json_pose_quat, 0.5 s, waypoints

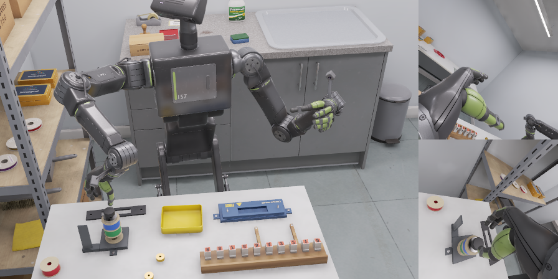R 473 -357 1042, 0 0 -100, -68 -73 0, 49, tips 15 15 124, 24 80 126, 6 79 125, -10 40 66, -21 39 60. L 432 293 1227, 24 -97 9, -92 -26 -29, 96, tips 15 12 123, 21 -106 124, 4 -106 125, -13 -107 122, -28 -104 102. Base. Camera 1606 -220 2023, -80 14 -58, 19 98 -3
{"right": {"position": [0.473, -0.357, 1.042], "rotation": [0.000, -0.931, 0.364, 0.001], "gripper": 0.049, "thumb": [0.015, 0.015, 0.124], "index": [0.024, 0.080, 0.126], "middle": [0.006, 0.079, 0.125], "ring": [-0.010, 0.040, 0.066], "little": [-0.021, 0.039, 0.060]}, "left": {"position": [0.432, 0.293, 1.227], "rotation": [0.365, 0.464, -0.487, 0.644], "gripper": 0.096, "thumb": [0.015, 0.012, 0.123], "index": [0.021, -0.106, 0.124], "middle": [0.004, -0.106, 0.125], "ring": [-0.013, -0.107, 0.122], "little": [-0.028, -0.104, 0.102]}, "base": [0.000, 0.000, 0.000]}

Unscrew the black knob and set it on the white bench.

{"right": {"position": [0.470, -0.349, 1.021], "rotation": [-0.001, -0.685, 0.728, 0.000], "gripper": 0.051, "middle": [0.006, 0.080, 0.125], "ring": [-0.011, 0.040, 0.066], "little": [-0.021, 0.039, 0.059]}, "left": {"rotation": [0.365, 0.463, -0.488, 0.644]}}
